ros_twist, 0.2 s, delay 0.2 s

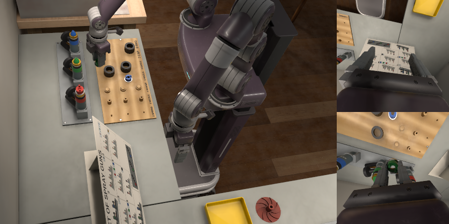R 458 -142 200, 0 0 -100, -46 89 1, 29. L 283 365 358, 0 0 -100, 0 100 0, 94. Base. Camera 563 840 1315, -25 -51 -82, -96 22 15

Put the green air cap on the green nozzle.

right_twist: {linear: {x: 0.156, y: -0.071, z: -0.010}, angular: {x: -0.01, y: -0.02, z: 0.72}}
right_gripper: {position: 0.023}
left_twist: {linear: {x: 0.002, y: 0.000, z: 0.000}, angular: {x: 0.00, y: 0.00, z: 0.00}}
left_gripper: {position: 0.094}
cmd_vel: {linear: {x: 0.000, y: 0.000}, angular: {z: 0.00}}
